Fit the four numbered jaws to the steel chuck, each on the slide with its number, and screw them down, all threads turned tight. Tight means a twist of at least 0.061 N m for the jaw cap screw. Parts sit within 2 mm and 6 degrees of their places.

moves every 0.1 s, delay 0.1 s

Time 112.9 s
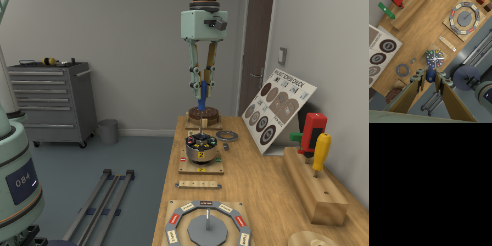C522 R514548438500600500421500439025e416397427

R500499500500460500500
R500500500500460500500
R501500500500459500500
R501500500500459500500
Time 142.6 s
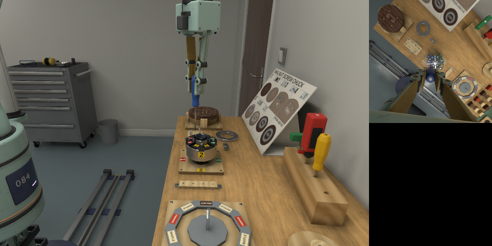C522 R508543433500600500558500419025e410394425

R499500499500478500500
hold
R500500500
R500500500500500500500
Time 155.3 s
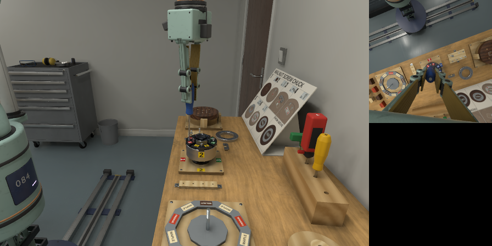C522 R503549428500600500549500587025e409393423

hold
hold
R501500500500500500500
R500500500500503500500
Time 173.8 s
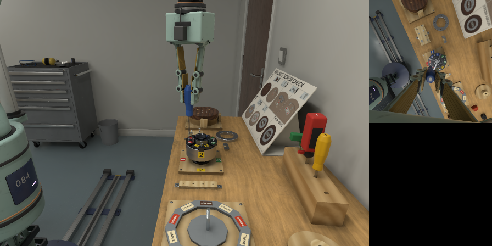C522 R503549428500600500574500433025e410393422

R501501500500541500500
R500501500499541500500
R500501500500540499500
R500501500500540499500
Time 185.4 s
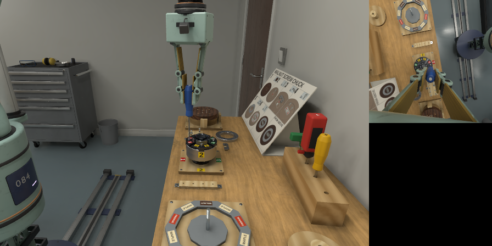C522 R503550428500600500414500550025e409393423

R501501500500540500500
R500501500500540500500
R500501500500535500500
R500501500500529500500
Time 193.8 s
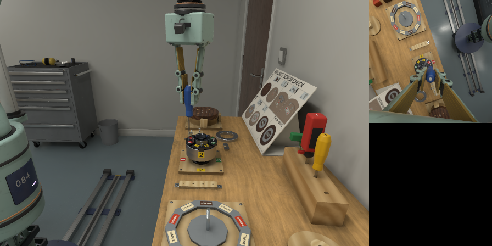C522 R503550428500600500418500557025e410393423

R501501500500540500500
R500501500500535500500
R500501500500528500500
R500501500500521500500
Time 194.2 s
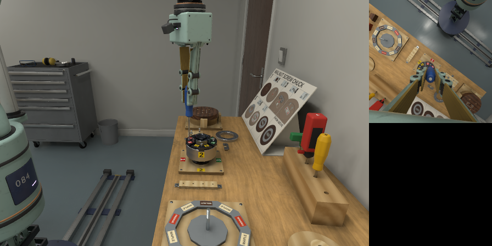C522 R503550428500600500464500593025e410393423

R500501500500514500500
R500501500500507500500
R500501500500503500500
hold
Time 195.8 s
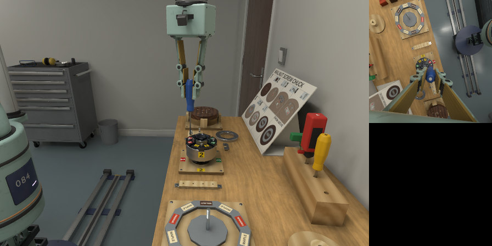C522 R504545427500600500405500532025e408392422

R503498498500462500500
R503499498500462500500
R502499497500462500500
R502499497500461500500
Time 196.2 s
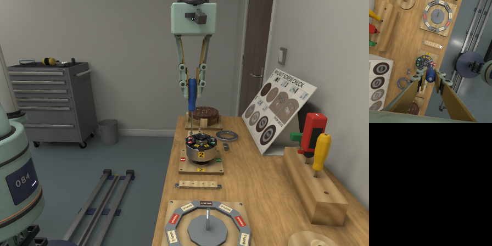C522 R505544426500600500402500482025e408392422

R502498497500461500500
R502498498500462500500
R502498497500462500500
R503499497499461500500
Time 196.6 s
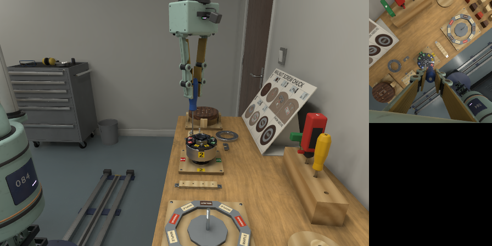C522 R506543424500600500433500425025e408393421

R503499497500461500500
R503498498500462500500
R502498497500462500500
R502499497500461500500
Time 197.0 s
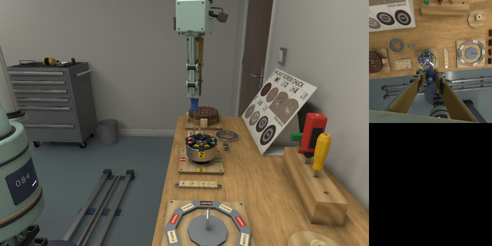C522 R507543423500600500479500402025e409393421

R502500497500461500500
R503500498500462500500
R503499498499464499500
R502499498499478499500
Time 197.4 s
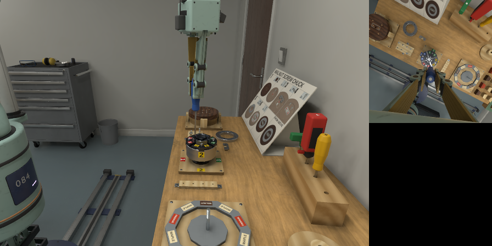C522 R509543422500600500542500409025e410393420

R500499500500493500500
R500500500500499500500
hold
R500500500500497500500
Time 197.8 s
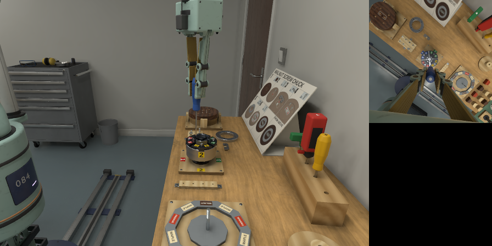C522 R509543422500600500548500413025e410393420

R501500499500483500500
R502501498500469500500
R503501497500463500500
R503501497500462500500
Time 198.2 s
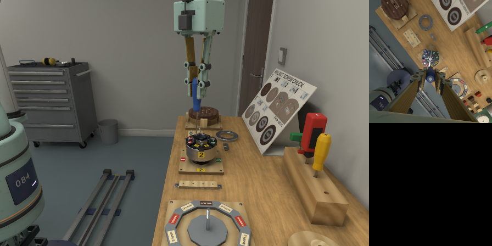C522 R509543421500600500573500432025e410393420

R502500497500462500500
R502500498500462500500
R502500498500461500500
R503501497499461500500
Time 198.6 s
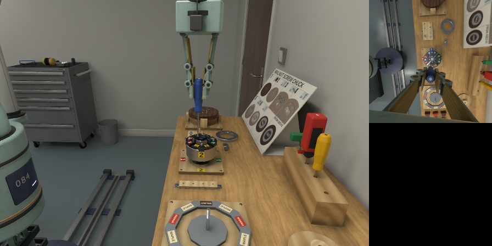C522 R510543420500600500599500484025e411394419

R503501497500462500500
R502501497500462500500
R502501497500462500500
R502501497500461499500
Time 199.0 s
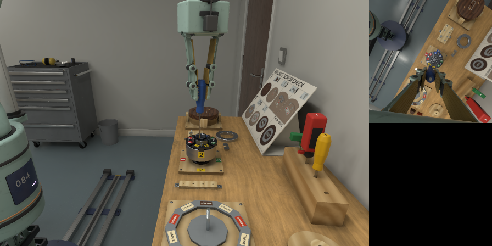C522 R511544419500600500591500541025e412395419

R503501497500461500500
R502501497500462500500
R503501497500462500500
R502501498500463500500
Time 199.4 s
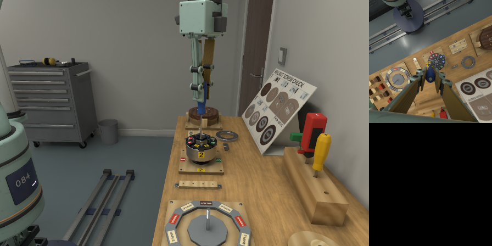C522 R513544418500600500546500589025e414395418

R502504498500472500500
R501507499500484500500
R501506499500493499500
R500501500
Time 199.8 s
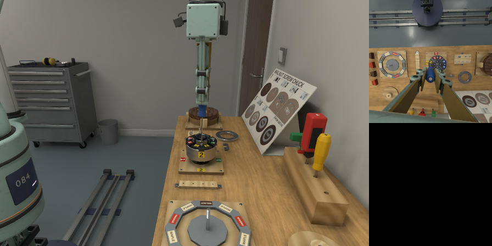C522 R513547417500600500519500598025e415396418

hold
R500499500500499500500
R500500500
hold
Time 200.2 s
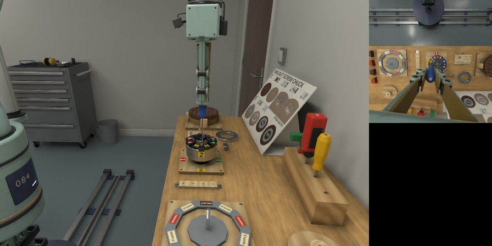C522 R513546417501600500518500598025e414396418

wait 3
R500501500
R500503500
R500504500
R500503501
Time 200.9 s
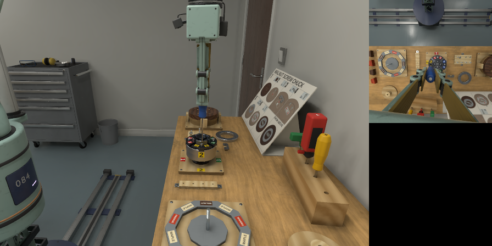C522 R513547417500600500518500598025e415396418

R500502500
R500503500
R500503500
R500503500
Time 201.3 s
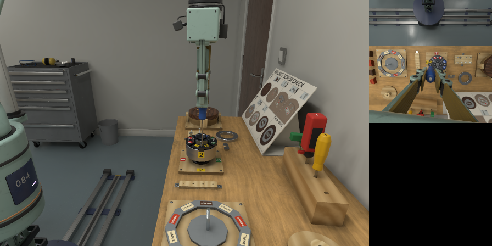C522 R513548417501600500518500598025e416397418

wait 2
R500501500
R500499500
R499498500
hold
R500500500
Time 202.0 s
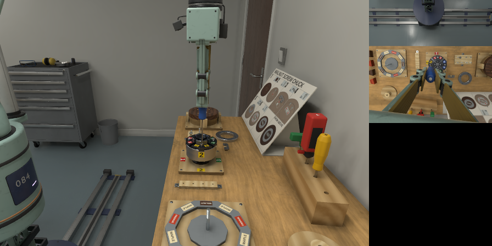C522 R513548417501600500518500598025e415396418

R500502500
R500503500
R500503500
hold
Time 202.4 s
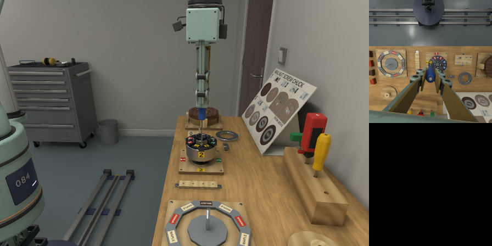C522 R513549417500600500518500598025e416397418

hold
R500500500500517500500
R500501500500535500500
R501501500500541500500
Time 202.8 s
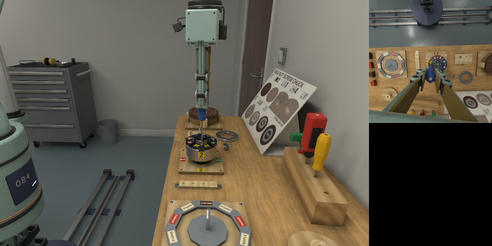C522 R513549417500600500535500594025e416397418

R501501501500541500500
R501501501500541500500
R500501500500541500500
R500501500500541499500
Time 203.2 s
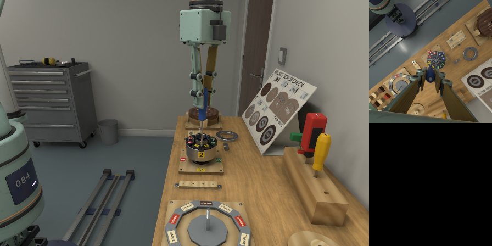C522 R513549417500600499584501555025e416397418

R500501500501541500500
R500501500500541500500
R500501500500541500500
R500501500500541499500
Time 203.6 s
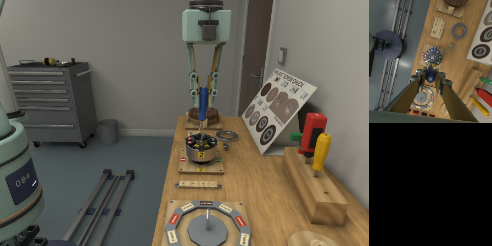C522 R513549417500600500600500503025e416397418

R500501500500541500500
R501501499501541500500
R501501499500541500500
R500501500500541499500
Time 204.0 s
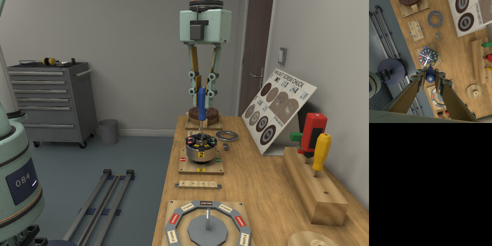C522 R513549417499600500583500444025e417397418

R500501500500541499500
R500501500500541500500
R501501500500541500500
R501501500500541500500
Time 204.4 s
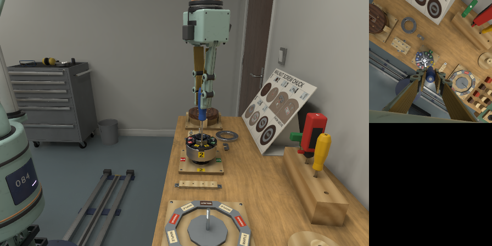C522 R513549417500600500534500406025e416397418

R500501500500541499500
R500501499500541499500
R500501500500541500500
R500501500500541500500
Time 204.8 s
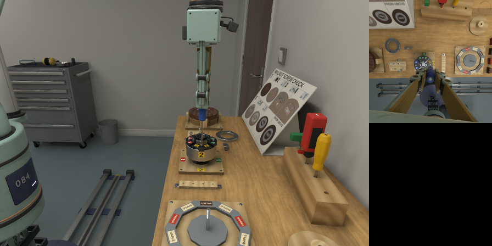C522 R513549417500600500465500406025e417397418

R500501500499541499500
R500501500499540499500
R500501499500540500500
R500501499500541500500
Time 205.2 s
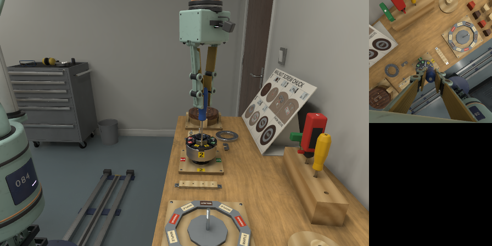C522 R513549417500600500417500444025e416397418

R500501499500541500500
R500501500499541500500
R500501500499541500500
R499501500499541500500
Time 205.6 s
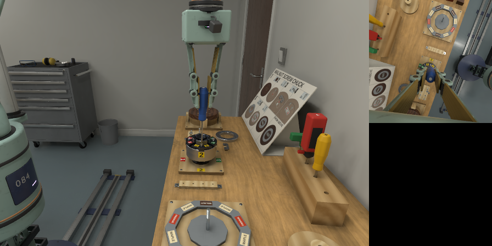C522 R513549417500600500400500495025e416397418

R499501500500541500500
R500501500500541500500
R500501500500541500500
R500501500500541500500
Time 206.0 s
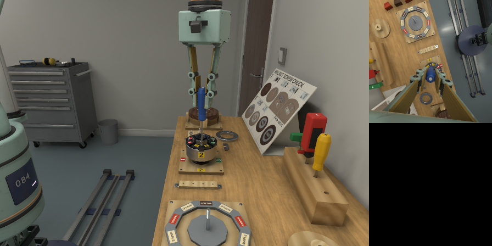C522 R513549417500600500421500561025e416397418

R500501500500540500500
R501501500500535501500
R501501500500529501500
R500501500500521500500
